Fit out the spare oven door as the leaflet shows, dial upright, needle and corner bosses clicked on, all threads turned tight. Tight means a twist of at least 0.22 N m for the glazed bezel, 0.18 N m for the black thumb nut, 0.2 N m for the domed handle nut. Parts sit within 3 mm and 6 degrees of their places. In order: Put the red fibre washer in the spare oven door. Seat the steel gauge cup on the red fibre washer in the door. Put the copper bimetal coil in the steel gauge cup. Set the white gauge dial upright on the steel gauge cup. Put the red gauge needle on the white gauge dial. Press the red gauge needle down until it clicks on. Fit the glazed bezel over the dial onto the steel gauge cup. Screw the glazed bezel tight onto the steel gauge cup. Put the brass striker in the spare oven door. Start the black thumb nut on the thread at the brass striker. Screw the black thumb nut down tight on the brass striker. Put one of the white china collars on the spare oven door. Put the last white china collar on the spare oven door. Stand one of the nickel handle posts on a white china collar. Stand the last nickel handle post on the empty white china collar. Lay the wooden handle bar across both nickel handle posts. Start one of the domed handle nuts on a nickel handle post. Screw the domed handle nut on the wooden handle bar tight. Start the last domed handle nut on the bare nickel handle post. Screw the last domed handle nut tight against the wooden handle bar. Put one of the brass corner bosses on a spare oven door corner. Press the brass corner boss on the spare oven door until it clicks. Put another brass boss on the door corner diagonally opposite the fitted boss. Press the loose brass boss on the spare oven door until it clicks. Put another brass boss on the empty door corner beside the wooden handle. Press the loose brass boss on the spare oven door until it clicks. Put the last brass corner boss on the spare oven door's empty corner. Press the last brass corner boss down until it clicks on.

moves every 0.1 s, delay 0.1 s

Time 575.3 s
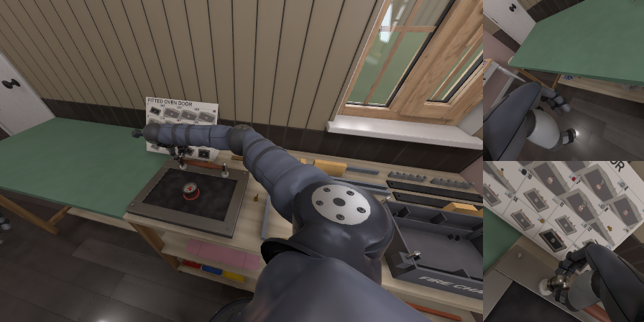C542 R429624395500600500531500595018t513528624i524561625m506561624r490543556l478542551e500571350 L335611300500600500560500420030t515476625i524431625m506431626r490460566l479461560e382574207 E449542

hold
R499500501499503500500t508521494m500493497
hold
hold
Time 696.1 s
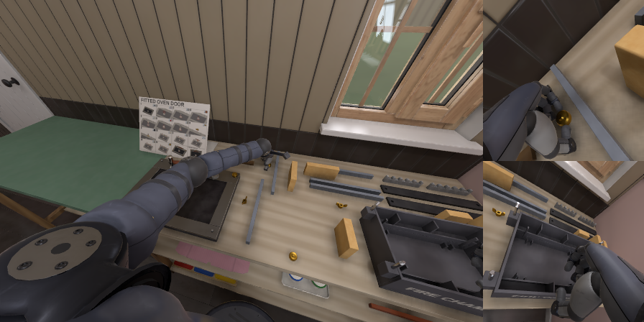C542 R626604271500600500561500580018t517524606i517570607m507544574r490540566l479539560e625579175 L538651405500600500458500409015t517474606i517433607m507457574r490460566l479461559e464589335 E528542

Lt500496500i500505500
Lt500500499i500501499
Lt500498498i500503498m500500498r500500498l500500498
Lt500496498i501504498m500500497r500500497
Lm500500497r500500497l501500497
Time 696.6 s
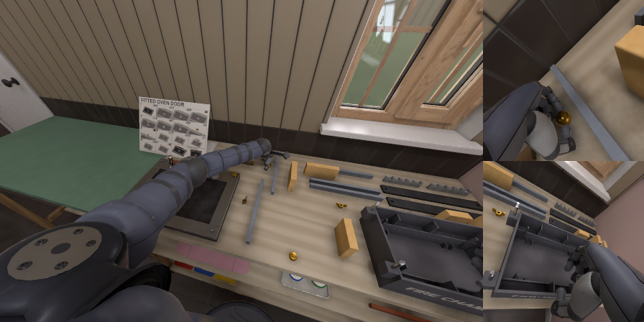C542 R626604271500600500561500580018t517524606i517570607m507544574r490540566l479539560e625579175 L538651405500600500458500409012t517473606i518436608m507457574r490460566l479461559e464589335 E528542

L500498500t501495499i501506499m500500497r500500497
L500489500m500500497r500500497l501500498
L499476500i501506498m500500497r500500497l500500498e491488505
L494461500t500495498m500500497r500500497l500500498e484482508
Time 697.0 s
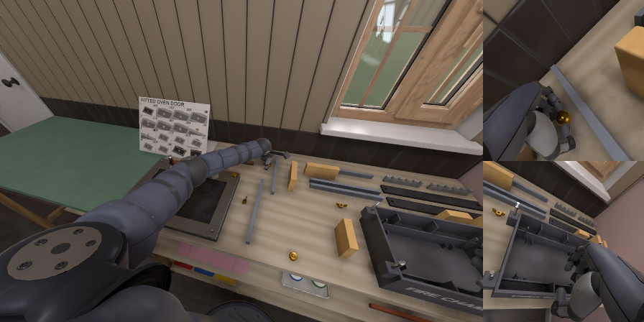C542 R626604271500600500561500580018t517524606i517570607m507544574r490540566l479539560e625579175 L538650405500600500458500409011t518472606i518436608m507457569r490460562l479461556e464588335 E528542

L488452500e479480509
L479450501m500500497r500499497l500499498
L471454501
L462460500
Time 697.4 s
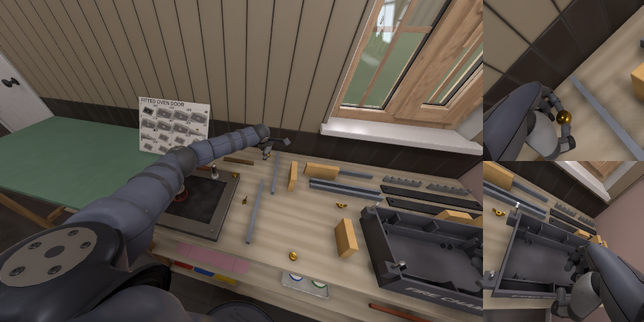C542 R626604271500600500561500580018t517524606i517570607m507544574r490540566l479539560e625579175 L533631405500600500458500409010t518471606i518436608m507456566r490460559l479460554e455581339 E528542

L456467500m500499498r499499499l500499498
L451473500
L449478500
L447484500m500499499r500499499e456489490
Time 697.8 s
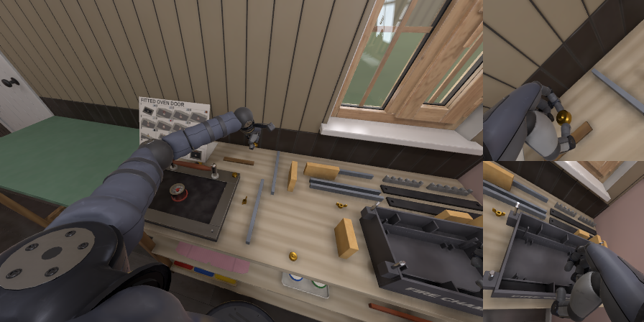C542 R626604271500600500561500580018t517524606i517570607m507544574r490540566l479539560e625579175 L515616405500600500458500409011t518471606i518436608m507456563r490459557l478459551e438575339 E528542

L446488501e457489487
L445490501e459489485
L445493500
L445495500
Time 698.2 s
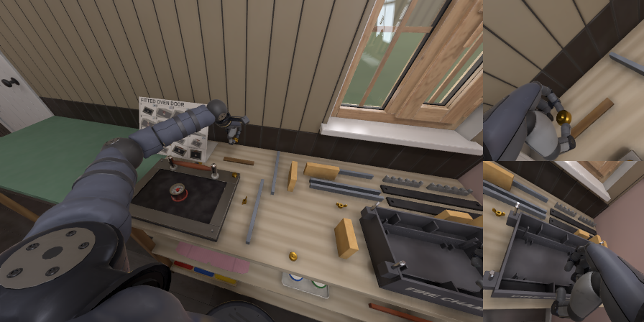C542 R626604271500600500561500580018t517524606i517570607m507544574r490540566l479539560e625579175 L492611406500600500458500409011t518471606i518436608m507455563r490458556l478459551e419571333 E528542

L445497500
L444499500
L444499501
L444501501
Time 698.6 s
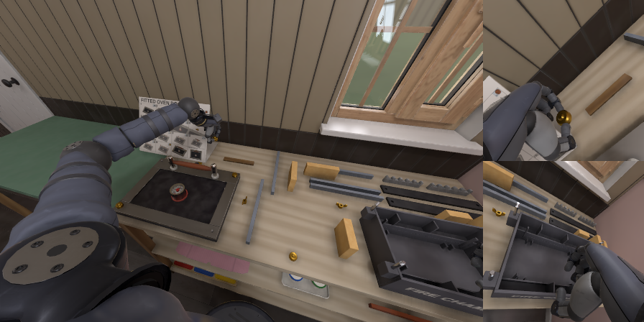C542 R626604271500600500561500580018t517524606i517570607m507544574r490540566l479539560e625579175 L468609406500600500458500409011t518471606i518436608m507455563r490458556l478459551e404568325 E528542

L444502500
L445503500
L445505500
L445507500
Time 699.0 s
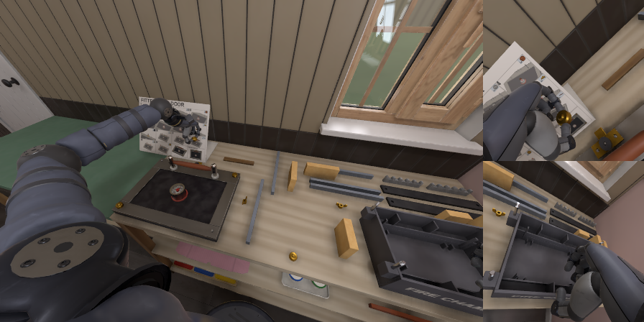C542 R626604271500600500561500580018t517524606i517570607m507544574r490540566l479539560e625579175 L444610407500600500458500409011t518471606i518436608m507455563r490458556l478459551e393564316 E528542

L445509500
L446512500
L448516500
L450522501
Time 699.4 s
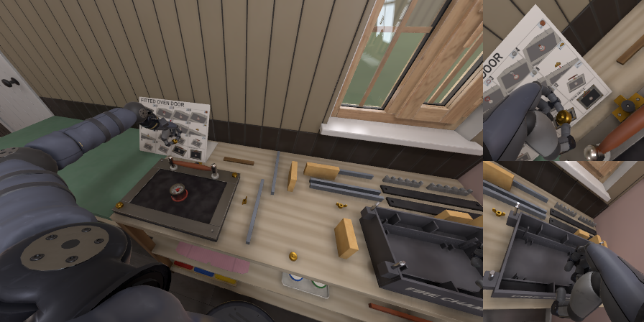C542 R626604271500600500561500580018t517524606i517570607m507544574r490540566l479539560e625579175 L423613407500600500458500409011t518471606i518436608m507455563r490458556l478459551e388561309 E528542

L454528501
L465534500
L477537500
L488533500
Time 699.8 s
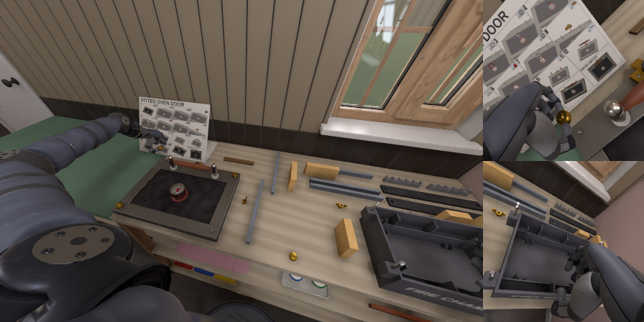C542 R626604271500600500561500580018t517524606i517570607m507544574r490540566l479539560e625579175 L401626407500600500458500409011t518471606i518436608m507455563r490458556l478459551e387562309 E528542

L495525499
L500513499
hold
hold
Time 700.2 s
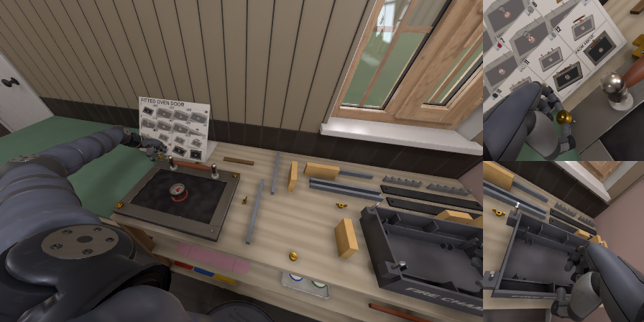C542 R626604271500600500561500580018t517524606i517570607m507544574r490540566l479539560e625579175 L398637407500600500458500409011t518471606i518436608m507455563r490458556l478459551e389566311 E528542

hold
hold
hold
L500501500
L500503500
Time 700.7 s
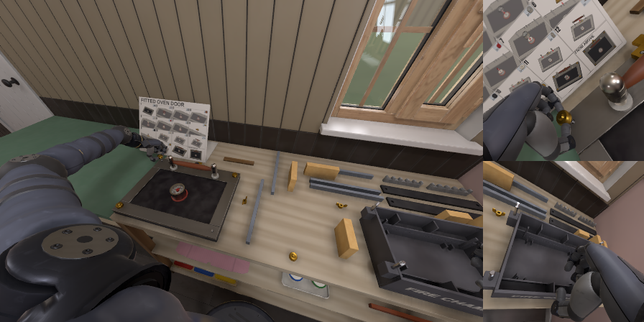C542 R626604271500600500561500580018t517524606i517570607m507544574r490540566l479539560e625579175 L398637407500600500458500409011t518471606i518436608m507455563r490458556l478459551e389566311 E528542

L500505500
L500506500
L500506500
L500505500
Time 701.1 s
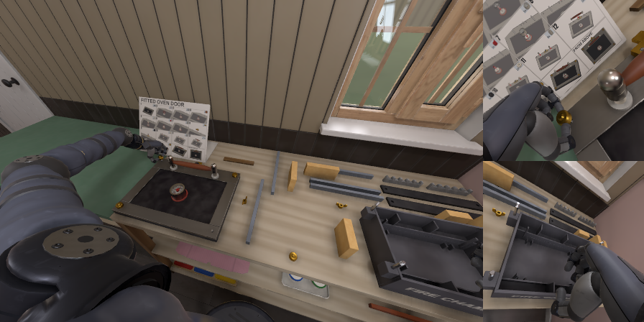C542 R626604271500600500561500580018t517524606i517570607m507544574r490540566l479539560e625579175 L398639407500600500458500409011t518471606i518436608m507455563r490458556l478459551e390567311 E528542

L500505500
L500505500e502499503
L500505500
L500505500
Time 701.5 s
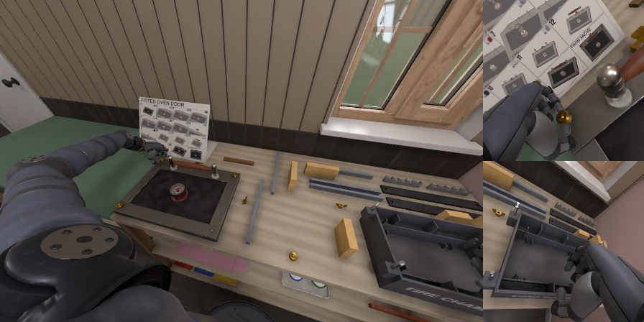C542 R626605271500600500561500580018t517524606i517570607m507544574r490540566l479539560e625579175 L398642407500600500458500409011t518471606i518436608m507455563r490458556l478459551e390568312 E528542

L501506499t499496499i501507497r500499499
L500504500
hold
hold
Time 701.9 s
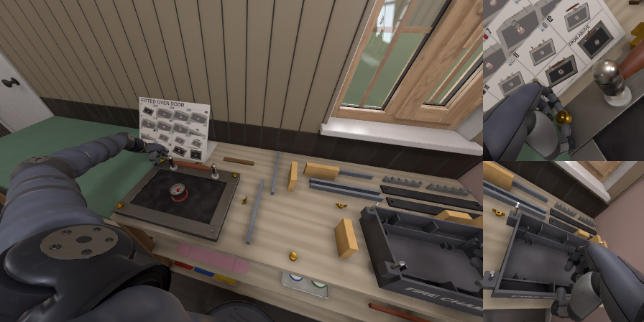C542 R626605271500600500561500580018t517524606i517570607m507544574r490540566l479539560e625579175 L398644407500600500458500409011t517472607i518436608m507455563r490457556l478459551e391569312 E528542

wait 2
Lt500498499i501503499
Lt500499500i500501500
Lt500502500i500499500
Lt499503500i499497500
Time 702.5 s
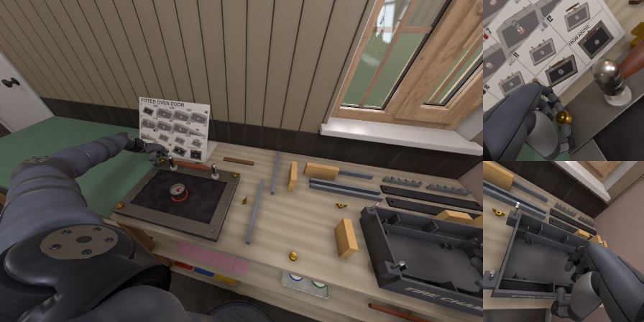C542 R626605271500600500561500580018t517524606i517570607m507544574r490540566l479539560e625579175 L398644407500600500458500409012t517472607i518436608m507455563r490457556l478459551e391569312 E528542

Lt499504500i499496500
Lt499504500i499496500
Lt500502500m500501503r500501502l500501501
Li500498500
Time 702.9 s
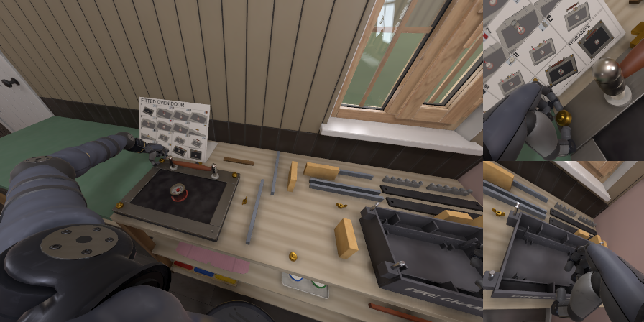C542 R626605271500600500561500580018t517524606i517570607m507544574r490540566l479539560e625579175 L398644407500600500458500409018t517476607i517432608m507455563r490457556l478459551e391569312 E528542

L500499500l500500501
L500496500r500500501l500500501
L500494500m500500502r500500502l501500502
L501493500m500501505l501501504
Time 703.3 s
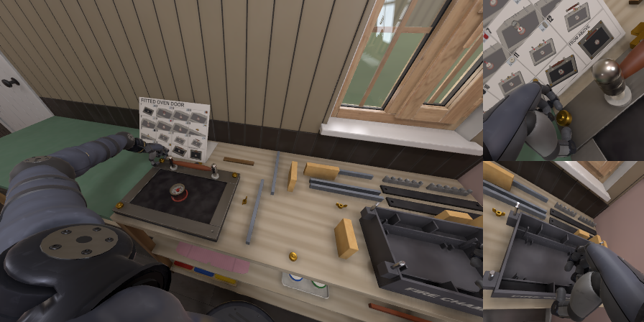C542 R626605271500600500561500580018t517524606i517570607m507544574r490540566l479539560e625579175 L398643407500600500458500409019t517477607i517430608m507456565r490458558l478459552e391569312 E528542

L501493500m500500506r500503504
L501493500t500499499m500500505r500503504
L500495499m500500504r500502504l500500502
hold
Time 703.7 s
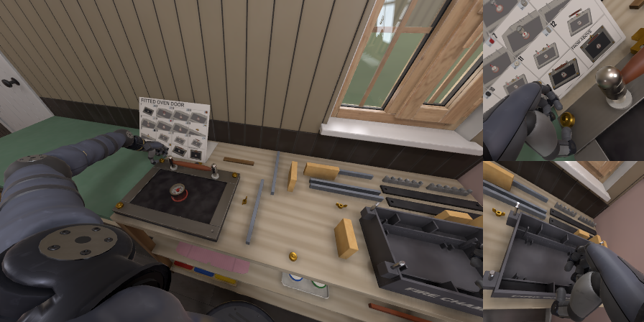C542 R626605271500600500561500580018t517524606i517570607m507544574r490540566l479539560e625579175 L398641407500600500458500409019t517477607i517430608m507456571r490460561l479460556e390567312 E528542

Lr500500502l500500502
Ll500500502
Lr500499501
Lt501492500i501509499r500499501l501501502
L500500500t500495500i500504499l501501501
